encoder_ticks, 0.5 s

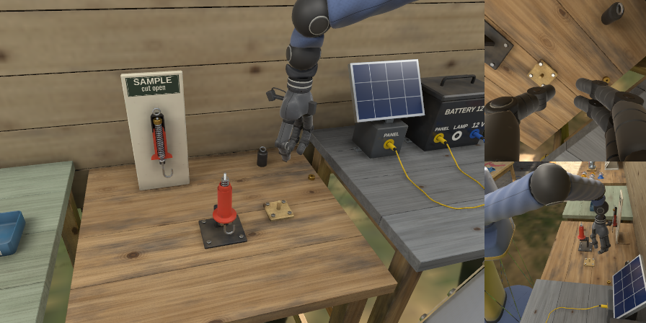R joints 122 32 -126 111 -64 18 -134, 727 -178 168, 0 0 -100, 48 -88 0, 30, tips 0 -27 177, 15 25 178, -15 25 178. Torso joints 629. Base. Camera 60 318 678, 74 -38 -56, -44 -90 3
3431,2412,609,3310,1321,2252,525,30,0,-27,177,15,25,178,-15,25,178,629,0,0,2048

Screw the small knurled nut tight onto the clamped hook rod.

3350,2488,589,3252,1327,2181,395,30,0,-27,176,15,25,178,-15,25,178,630,0,0,2048
